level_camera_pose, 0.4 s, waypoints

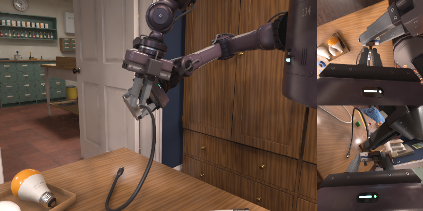R -61 132 658, -43 29 -85, -50 -86 -4, 54. L -50 120 625, -26 96 -4, 88 25 41, 12. Base. Camera 294, 0 20 98, 100 -1 0
R485533414457529415450414496054 L487530406474596496588525541012 B500500500

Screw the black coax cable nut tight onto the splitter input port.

R485533415457529415450414496040 L488530406475597497588524541023
